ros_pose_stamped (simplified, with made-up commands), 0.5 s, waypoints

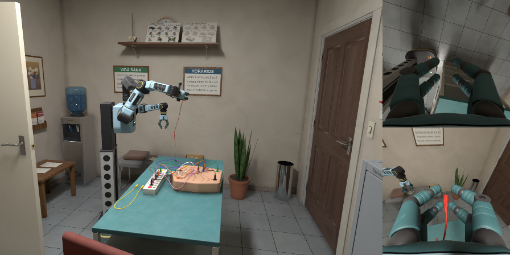R 533 -238 557, 43 87 -25, 90 -44 1, 17, tips 18 -16 131, 19 16 131, -19 10 131, -19 -12 131. L 372 319 206, 0 10 -100, 100 -1 0, 24, tips 19 20 131, 19 -20 131, -19 -20 131, -19 21 132. Base. Camera 372 -2173 693, 11 98 -19, 99 -11 2
right_pose: {position: {x: 0.5325, y: -0.2379, z: 0.5572}, orientation: {x: -0.672, y: -0.419, z: -0.521, w: 0.320}}
right_gripper: {position: 0.0167}
right_thumb: {thumb_x: 0.0182, thumb_y: -0.0164, thumb_z: 0.1312}
right_index: {index_x: 0.0186, index_y: 0.0165, index_z: 0.1312}
right_middle: {middle_x: -0.0186, middle_y: 0.0102, middle_z: 0.1307}
right_ring: {ring_x: -0.0186, ring_y: -0.0120, ring_z: 0.1311}
left_pose: {position: {x: 0.3717, y: 0.3187, z: 0.2065}, orientation: {x: -0.709, y: -0.704, z: -0.036, w: 0.033}}
left_gripper: {position: 0.0237}
left_thumb: {thumb_x: 0.0186, thumb_y: 0.0200, thumb_z: 0.1315}
left_index: {index_x: 0.0186, index_y: -0.0199, index_z: 0.1312}
left_middle: {middle_x: -0.0186, middle_y: -0.0203, middle_z: 0.1314}
left_ring: {ring_x: -0.0186, ring_y: 0.0207, ring_z: 0.1316}
base: {forward: 0.0000, left: 0.0000, turn_left: 0.000}

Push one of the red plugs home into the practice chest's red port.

right_pose: {position: {x: 0.6102, y: -0.1965, z: 0.6072}, orientation: {x: -0.670, y: -0.403, z: -0.537, w: 0.316}}
right_gripper: {position: 0.0166}
right_index: {index_x: 0.0186, index_y: 0.0166, index_z: 0.1312}
right_middle: {middle_x: -0.0186, middle_y: -0.0026, middle_z: 0.1248}
right_ring: {ring_x: -0.0196, ring_y: 0.0026, ring_z: 0.1245}
left_pose: {position: {x: 0.3721, y: 0.3189, z: 0.2063}, orientation: {x: -0.709, y: -0.704, z: -0.036, w: 0.034}}
left_index: {index_x: 0.0186, index_y: -0.0200, index_z: 0.1312}
left_middle: {middle_x: -0.0186, middle_y: -0.0202, middle_z: 0.1313}
left_ring: {ring_x: -0.0186, ring_y: 0.0204, ring_z: 0.1315}
base: {forward: 0.0000, left: -0.0002, turn_left: 0.000}
